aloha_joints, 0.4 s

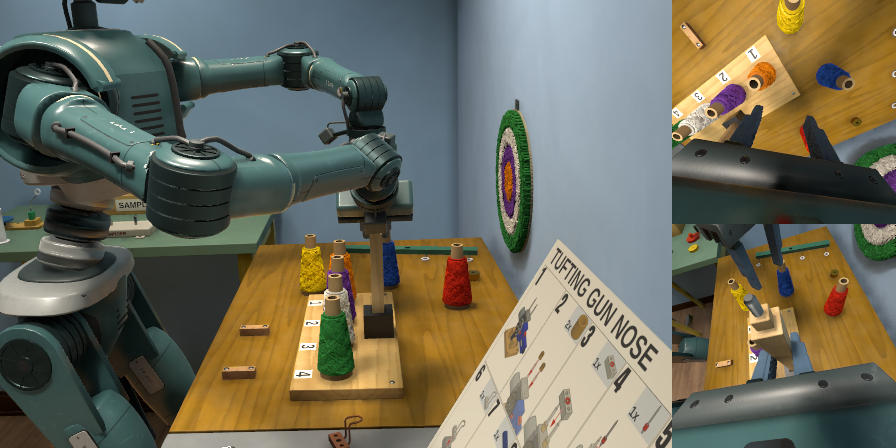R joints 71 42 -82 98 -70 49 -49, 469 -31 192, 0 75 -66, 100 0 0, 19. L joints 93 34 -99 100 -88 82 -159, 457 121 185, -1 0 -100, 71 71 -1, 58. Torso joints 429. Base. Camera 469 -1127 494, -6 97 -26, 100 4 -5
[1.625, 0.587, -1.736, 1.741, -1.540, 1.433, -2.777, 0.52, 1.246, 0.736, -1.434, 1.707, -1.216, 0.863, -0.854, 0.18, 0.429, 0.000, 0.000, 0.000]

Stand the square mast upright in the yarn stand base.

[1.650, 0.647, -1.763, 1.739, -1.523, 1.419, -2.592, 0.48, 1.256, 0.747, -1.433, 1.708, -1.209, 0.886, -0.851, 0.44, 0.428, 0.000, 0.000, 0.000]
